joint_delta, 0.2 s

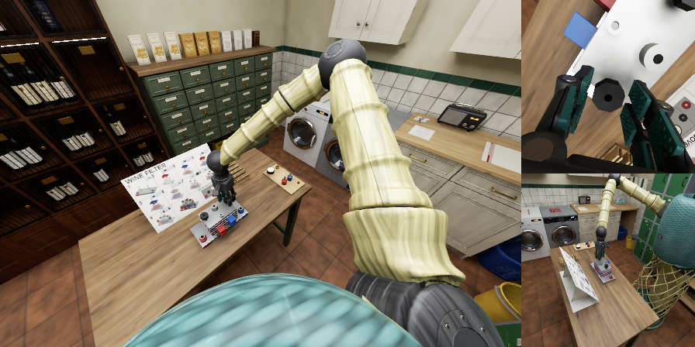R joints 116 25 42 113 102 49 -56, 653 -77 152, 0 0 -100, 76 64 0, 44. Torso joints 821. Base. Camera 125 -32 813, 66 -27 -70, -38 -92 0

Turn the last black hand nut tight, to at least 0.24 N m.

R488513517501485517275481 B500500500
